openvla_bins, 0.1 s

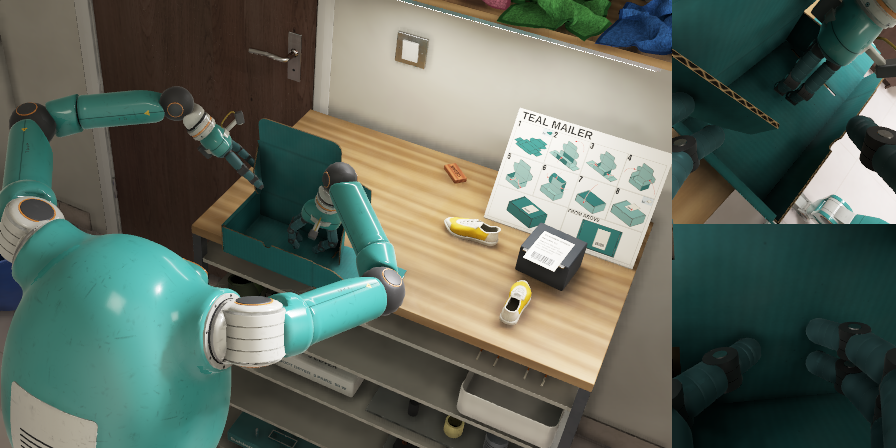R -66 46 2049, -32 60 73, -91 -40 -7, 28, tips 0 -23 145, 12 22 146, -12 22 147. L -183 -108 1970, 65 62 43, 24 37 -90, 86, tips 0 49 146, 12 -62 144, -12 -46 147. Base. Camera 2261, 6 -76 -64

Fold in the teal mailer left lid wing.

128 128 128 127 128 128 86 128 128 128 128 128 128 128 128 128 124 128 126 128 128 128 158 128 128 128 128 130 128 128 127 128 128 128 128
